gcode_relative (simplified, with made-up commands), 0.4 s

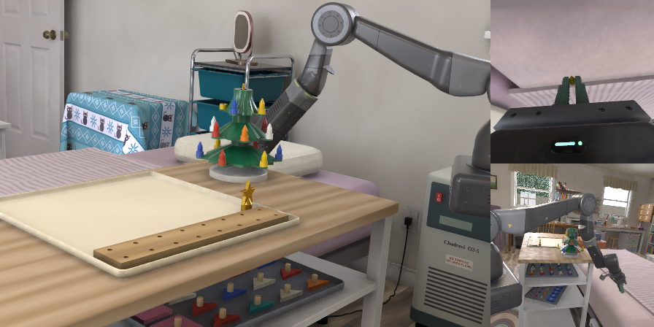R 786 -157 654, 43 -20 -88, 42 91 0, 10. Base. Camera 192 1570 1158, 28 -93 -22, -95 -30 6

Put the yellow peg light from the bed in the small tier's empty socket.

G91 G1 X-35.7 Y14.9 Z85.8 A3.1 B5.9 C8.3 S7.1
